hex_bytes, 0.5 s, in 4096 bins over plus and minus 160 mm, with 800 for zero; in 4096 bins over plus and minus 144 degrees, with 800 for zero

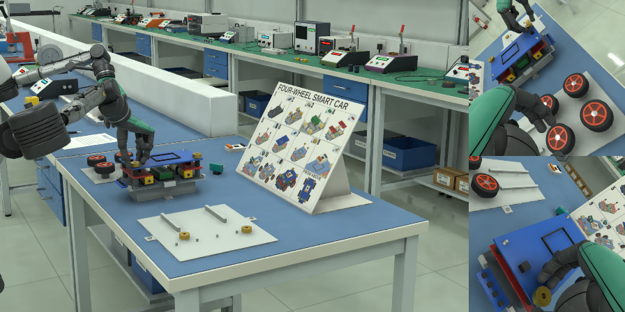R -263 468 1641, 1 100 -1, 58 0 81, 29, tips 14 25 124, 24 69 126, 7 69 126, -10 40 63, -21 38 57. L -394 445 1998, 0 100 0, -45 0 89, 31, tips 15 -23 124, 24 -70 125, 6 -70 125, -10 -40 66, -22 -39 60. Base. Camera 583, 0 27 96, 100 1 0

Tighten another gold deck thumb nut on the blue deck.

7F68008028027FD4E0B2B8008008008008008008008008008017FF81B7FC804822800800800800800800ACE800800800800800800800800800800800800800800800800800800
